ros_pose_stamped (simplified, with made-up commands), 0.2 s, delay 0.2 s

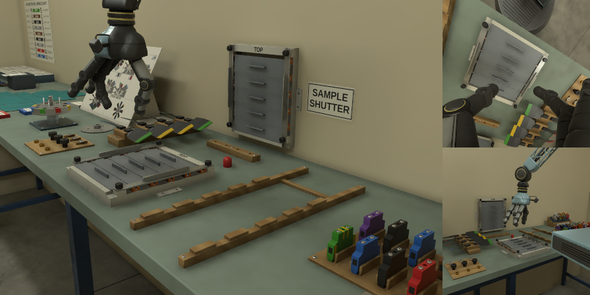R 498 211 1027, -4 5 -100, -58 81 6, 70, tips 0 -48 174, 30 125 157, 0 46 176, -30 125 157. Camera 214 -790 1225, 46 84 -29, 88 -48 0
pose: {position: {x: 0.4981, y: 0.2105, z: 1.0274}, orientation: {x: 0.303, y: -0.952, z: -0.030, w: 0.009}}
gripper: {position: 0.0703}
thumb: {thumb_x: 0.0000, thumb_y: -0.0480, thumb_z: 0.1741}
index: {index_x: 0.0303, index_y: 0.1249, index_z: 0.1568}
middle: {middle_x: 0.0000, middle_y: 0.0456, middle_z: 0.1765}
ring: {ring_x: -0.0303, ring_y: 0.1247, ring_z: 0.1568}

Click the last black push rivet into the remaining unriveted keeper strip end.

finished: true
